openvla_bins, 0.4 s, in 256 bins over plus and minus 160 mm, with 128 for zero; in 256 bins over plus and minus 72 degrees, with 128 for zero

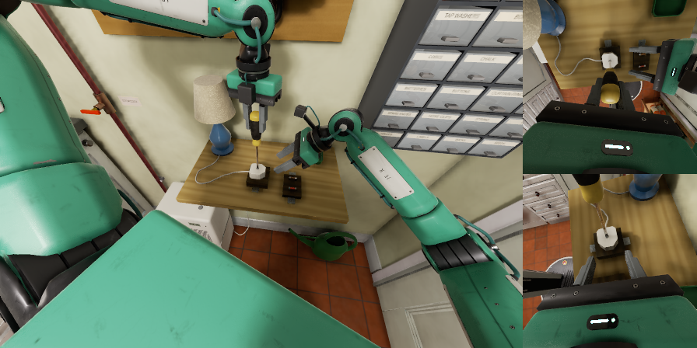R 57 -37 540, -68 38 62, 18 -74 65, 56. L -14 -126 452, 1 66 75, 90 32 -29, 28. Camera 1331, 0 -67 -75

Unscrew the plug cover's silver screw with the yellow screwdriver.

128 128 128 128 128 128 131 129 130 130 128 83 78 0
